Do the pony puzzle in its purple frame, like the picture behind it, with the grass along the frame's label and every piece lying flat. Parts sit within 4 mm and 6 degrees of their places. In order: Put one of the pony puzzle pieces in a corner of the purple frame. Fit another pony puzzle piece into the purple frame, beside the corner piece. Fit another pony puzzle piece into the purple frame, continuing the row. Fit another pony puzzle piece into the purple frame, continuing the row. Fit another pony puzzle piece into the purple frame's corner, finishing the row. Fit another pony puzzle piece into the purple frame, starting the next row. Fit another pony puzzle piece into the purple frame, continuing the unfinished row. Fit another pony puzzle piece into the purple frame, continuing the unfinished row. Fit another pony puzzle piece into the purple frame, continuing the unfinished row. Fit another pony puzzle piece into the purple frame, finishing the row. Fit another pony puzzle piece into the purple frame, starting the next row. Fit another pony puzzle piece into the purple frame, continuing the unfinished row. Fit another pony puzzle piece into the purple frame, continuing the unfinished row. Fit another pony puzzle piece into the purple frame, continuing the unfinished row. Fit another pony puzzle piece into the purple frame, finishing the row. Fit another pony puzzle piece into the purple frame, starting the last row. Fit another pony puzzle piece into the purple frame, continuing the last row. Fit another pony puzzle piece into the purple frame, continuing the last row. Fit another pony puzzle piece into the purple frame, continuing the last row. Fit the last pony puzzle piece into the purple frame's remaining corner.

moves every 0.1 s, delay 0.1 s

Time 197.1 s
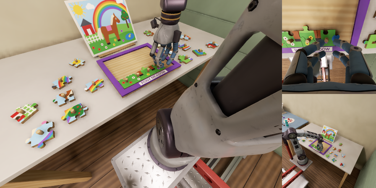C552 R526567350501600500583499556021t518482646i518518646m482518646r482482646e529465264

R547497527500507500500
R549499528500508500500
R549500529500509499500
R548500529500510499500
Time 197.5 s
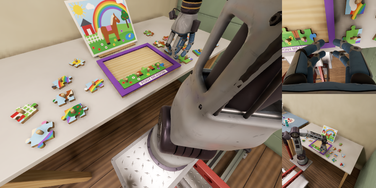C552 R544564361500600499587500549021t518482646i518518646m482518646r482482646e529465275

R548501529500510499500
R548501529501509500500
R547501528501508500500
R544500526500507499500
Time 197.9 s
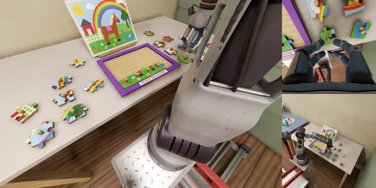C552 R564564372500600499593500536021t518482646i518518646m482518646r482482646e534466290

R539501523500506499500
R534503520501504499500
R526505515
R517509510500501500500
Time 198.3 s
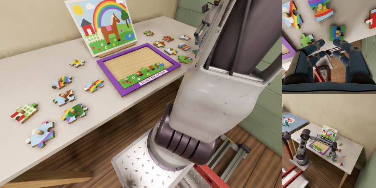C552 R579564381500600499596500529021t518482646i518518646m482518646r482482646e542469303

R510509506
hold
hold
hold
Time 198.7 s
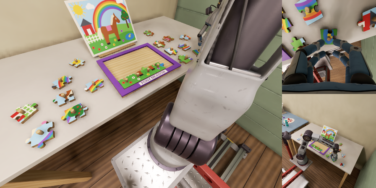C552 R586567385500600499596501527021t518482646i518518646m482518646r482482646e545471307

hold
hold
R500506499
R500513499500500499500
R500517499
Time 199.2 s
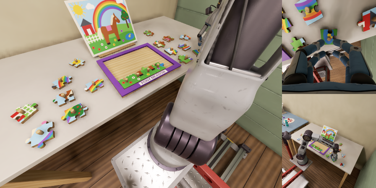C552 R586568385500600500596500527021t518482646i518518646m482518646r482482646e545471307

R500517499t500501500i500499500m500499500r500501500
R501515499t500504500i500495500m500496500r500504500
R501511500
R500506500t500504500i500495500m500496500r500504500
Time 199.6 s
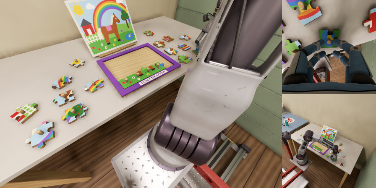C552 R586575384501600500596499527018t518483646i518517646m482517646r482483646e546472309

Rt500504500i500495500m500496500r500504500
Rt500504500i500495500m500496500r500504500
Rt500502500i500499500m500496500r500504500
Rt500499500m500496500r500504500
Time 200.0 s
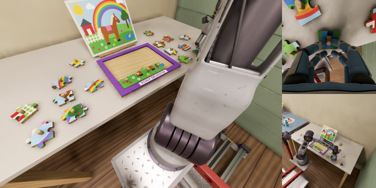C552 R586576385501600500596499527009t518487647i518513647m482512646r482488646e546472310

Ri500500499m500496500r500504500
Rm500496500r500504500
Rm500495500r500504500
Rt500503499i500496499m500498499r500502499
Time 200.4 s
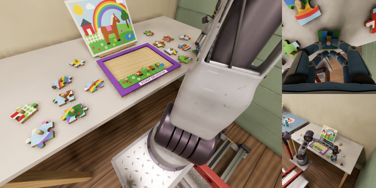C552 R586576384501600500596499527011t518486647i518513647m482508646r482492646e546472310

Rt500506498i500491497m500493497r500507497
Rt500507498i500490497m500493496r500507496
R500499500
R500492500
R499484500500499500500
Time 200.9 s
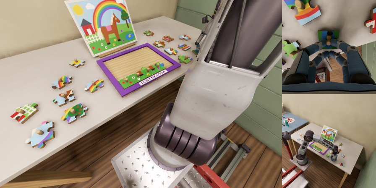C552 R586576384501600499596499527008t518488647i518511646m482506646r482494646e546472310

R494473497500491500500
R488468493500481500500
R478472487500470500500
R470484483500463500500
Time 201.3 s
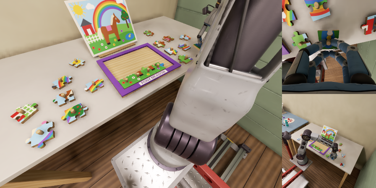C552 R582564382501600500590499544008t518488647i518511647m482506646r482494646e542469304

R467493483500460500500
R469498485500459501500
R470500487499459501500
R469500487499459500500
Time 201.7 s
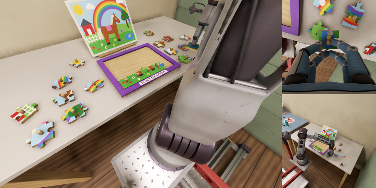C552 R570562376501600501551499586008t518488647i518511647m482506646r482494646e536467294

R468500487500459500500
R467499487500459501500
R465500487499459501500
R462500486499460500500
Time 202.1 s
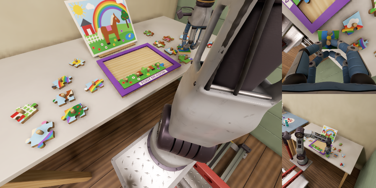C552 R556562371500600501495499600008t518488647i518511647m482506646r482494646e532465286

R461502484500463500500
R462504484500468501500
R470510486500479501500
R479515490500489501500
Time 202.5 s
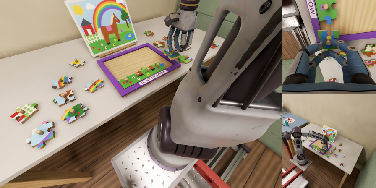C552 R540563365500600501447500585008t518488647i518511647m482506646r482494646e529465278

R489516495
R496514499
R500508500500500500500
hold
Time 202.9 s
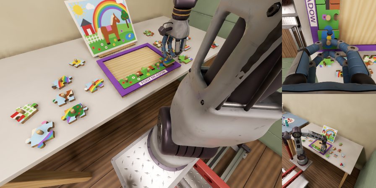C552 R536570363500600501443499582008t518488647i518511647m482506646r482494646e529465277

hold
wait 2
R500502501
R500503501
R500504500
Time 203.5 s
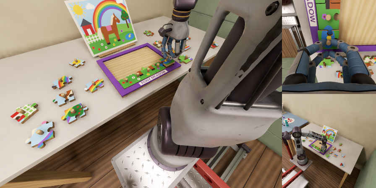C552 R536570363500600501443500582008t518488647i518511647m482506646r482494646e529465278

R500503500
R500503500
R500503500
R500503500
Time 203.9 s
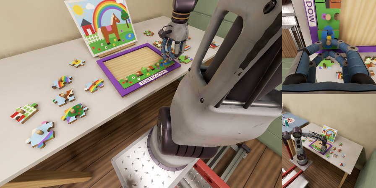C552 R536572363500600501443500582008t518488647i518511647m482506646r482494646e529465279

R500504500
R500504500
R500504500
R500503500
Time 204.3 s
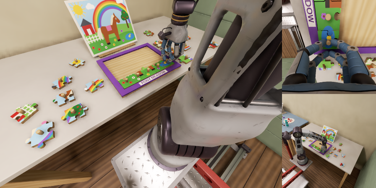C552 R536573363500600501443500582008t518488647i518511647m482506646r482494646e529465280

hold
hold
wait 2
Rt500503499i500496499m500497499r500503499
Rt500499500i500499500m500499500r500501500
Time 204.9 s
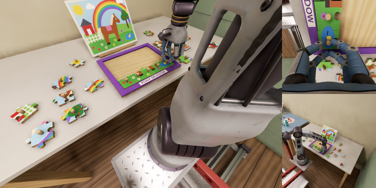C552 R536574363500600501443500582008t518488647i518511647m482506646r482494646e529465280

Ri500501500m500501500r500499500
Rt500499500
Rt500499500i500501500m500501500r500499500
Ri500501500m500501500r500499500
Rt500496500i500505500m500505500r500495500
Rt500495499m500509500r500491500
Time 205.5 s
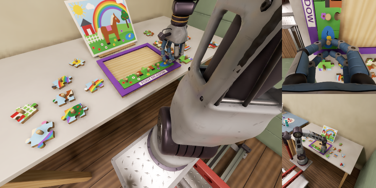C552 R536574363500600501443500582012t518485647i518513647m482508646r482492646e529465280

Rt500497500
Rm500507501r500494501
hold
Rr500498501
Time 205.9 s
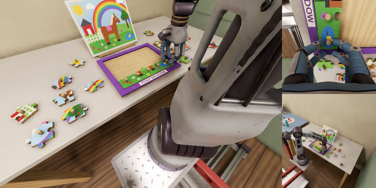C552 R536574363500600501443500582020t518481647i518517647m482517646r482484646e529465280

R500496500m500501500r500499500
R500487500
R494477497
R484471492500498500500
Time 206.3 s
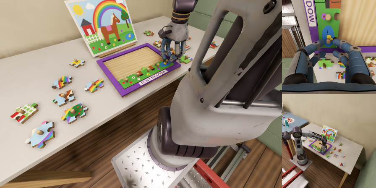C552 R536570363500600501443500582020t518482647i518518647m482518647r482482647e529465279

R470476485499497500500
R458486479499496500500
R450495475500496500500
R447499473500495500500
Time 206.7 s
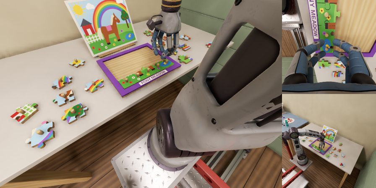C552 R523562356501600500439500579020t518482647i518518647m482518647r482482647e529465269

R447500473500494501500
R447500474499493501500
R446500474499493501500
R446501474499493501500
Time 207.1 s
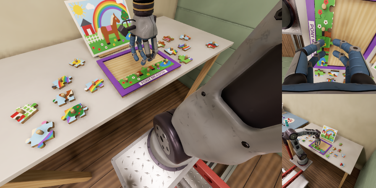C552 R501562345501600501432500574020t518482647i518518647m482518647r482482647e534466263

R446501474500493501500
R446500474500493501500
R446500474499492501500
R446501474499492501500
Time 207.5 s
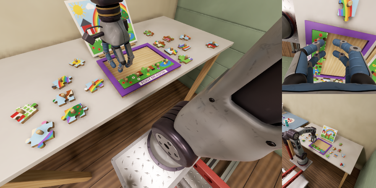C552 R479562335501600501425500567020t518482647i518518647m482518647r482482647e536465267

R446501474499492501500
R445500474499492501500
R445500474499493501500
R446501474499493502500
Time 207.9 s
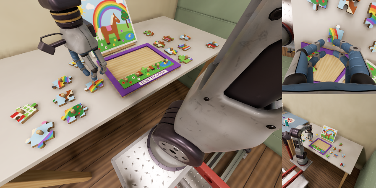C552 R456562324501600501418501558020t518482647i518518647m482518647r482482647e531465274

R446501474500493502500
R446501474500493501500
R445501474499493500500
R446501474499494501500
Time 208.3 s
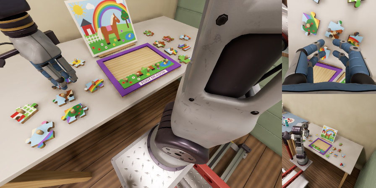C552 R434562313501600501413500549020t518482647i518518647m482518647r482482647e518465280

R447501475499495501500
R451501476500495501500
R456504478500496501500
R463506481500497501500
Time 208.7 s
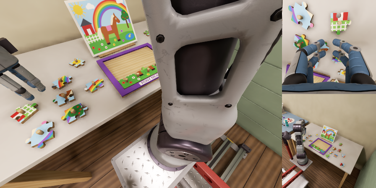C552 R413562303501600501410500543020t518482647i518518647m482518647r482482647e502468282

R472510487
R483514492499499501500
R492512496
R498507499
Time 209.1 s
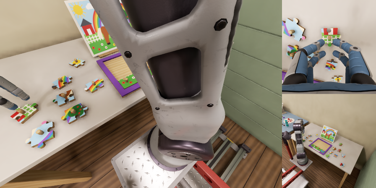C552 R402566298500600500409500541020t518482647i518518647m482518647r482482647e491471282

R500501500500500500500
hold
R500500500
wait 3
R500506501
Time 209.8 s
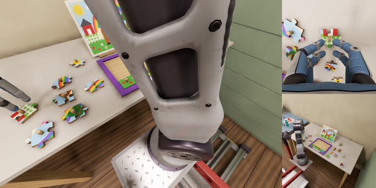C552 R403567298500600500409500541020t518482647i518518647m482518647r482482647e490472282

R500513502
R500517501
R500516500t500503500i500497500m500498500r500502500
R500515500t500506500i500494500m500495500r500505500
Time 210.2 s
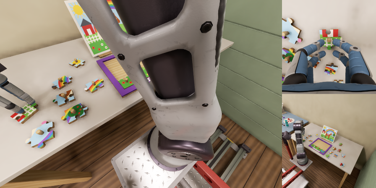C552 R403572298500600500409500541020t518482647i518518647m482518647r482482647e489473283

R500512501m500495500
Rt500506500i500494500m500495500r500505500
R500502500t500506500i500494500m500495500r500505500
Rt500501499i500499499m500495500r500505500
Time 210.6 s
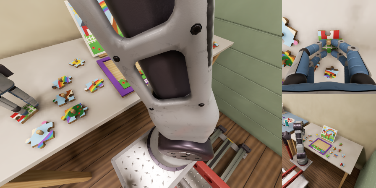C552 R403576299500600500409500541009t518487647i518513647m482513647r482487647e487474283

Rt500500499i500499499m500495500r500505500
Rm500494500r500505500
Rt500502499i500498499m500499499r500501499
Rt500506498i500493497m500495497r500505497
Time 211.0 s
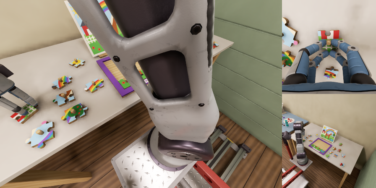C552 R403576299500600500409500541010t518487647i518512647m482507647r482493647e487474283

Rt500508497i500490496m500493496r500507496
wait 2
Rt500505498i500492497m500495498r500505498
R500499500t500504499i500494498m500498499r500502499
R500493500
R501484500500501500500
R506473502500505500500
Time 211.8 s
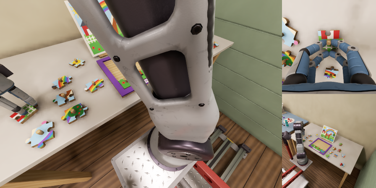C552 R403576299500600500409500541008t518488647i518512647m482507646r482493645e487473283

R513467506500512500500
R528471514500520500500
R541480520500527500500
R549489523500533500500
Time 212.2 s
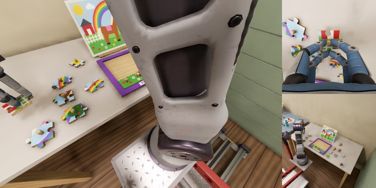C552 R409564301500600500416500555008t518488647i518512647m482507646r482493645e496470283

R550496523500537500500
R549500522500539499500
R547500521500539499500t500505498i500492498m500496499r500504499
R545500520500539499500i500491497m500495498r500505498
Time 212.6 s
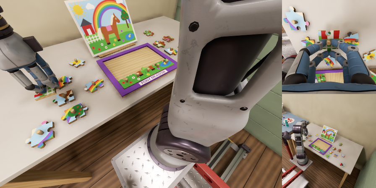C552 R429561311499600500454500589008t518488647i518512647m482507646r482493645e513466281

R544500519500539499500t500506498m500494498r500506498
R543500519501539499500t500507497i500490496m500494497
R542500519501539499500
R542500520500539500500
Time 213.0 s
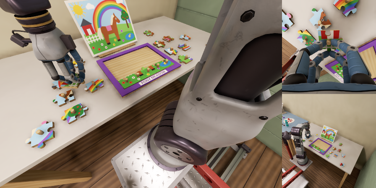C552 R447561319500600500508500600007t518488647i518512647m482506646r482494646e526465277

R543500521500539500500
R544500522501536499500
R543501523501532499500
R539503522500526499500
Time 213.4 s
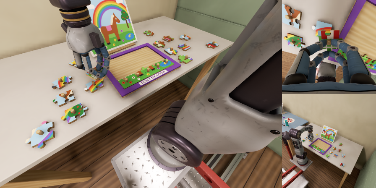C552 R465561327499600500559501581007t518488647i518512647m482506645r482494646e534465271

R534506519500520499500
R524512514500512499500
R515517509501506499500
R507517505t500505498i500492497m500495498r500505498
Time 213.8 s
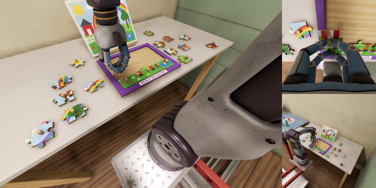C552 R479564335500600499581501559007t518488647i518512647m482506645r482494646e535465268

R503513501t500504499i500494498m500497499r500503499
R500507500500500500500
hold
Rm500497499
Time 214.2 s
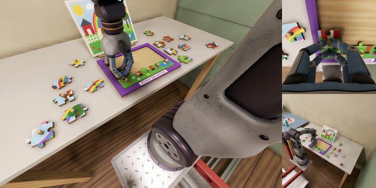C552 R481570336500600500582500558008t518488647i518512647m482506646r482494646e534465269

R500500500
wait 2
R500502500
R501503500499500500500
R501504500
R500503500
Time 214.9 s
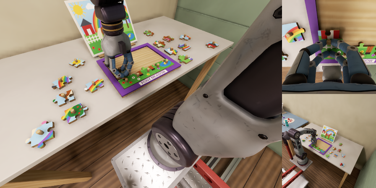C552 R481570336500600499582500558008t518488647i518512647m482507646r482494646e534465270

R500503500
R500503500
R500503500
R500504500
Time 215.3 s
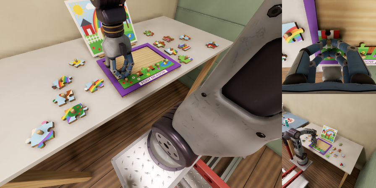C552 R481572336500600499582500558008t518488647i518512647m482507646r482494646e533465271

R500504500
R500504500
R500503500
hold
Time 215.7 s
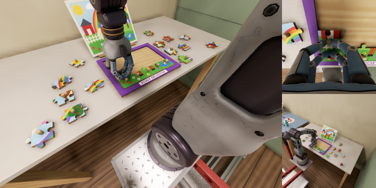C552 R481573336500600499582500558008t518488647i518512647m482507646r482494646e532465271

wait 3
Rt500502499i500497499m500498499r500501499
Rt500499500i500499500m500499500r500501500
Ri500501500m500501500r500499500
Rt500499500
Rt500499500i500502500m500502500r500499500
Rt500499500m500502500r500498500
Rt500496500i500505500m500505500r500495500
Rt500495499i500506499m500509500r500491500
